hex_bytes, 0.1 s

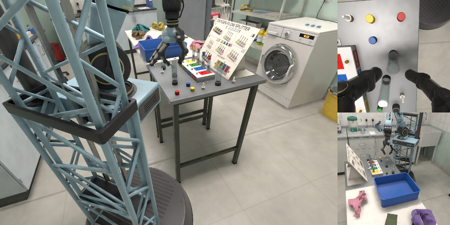R 10 350 938, 0 100 0, -98 0 -21, 43, tips 0 -34 176, 30 125 157, 0 32 178, -30 123 159. Base. Camera 1290, -3 60 80, 100 5 0

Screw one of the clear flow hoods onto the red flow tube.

7FF800852800800800BA480081C8068008008008007E47FF800800800800800800
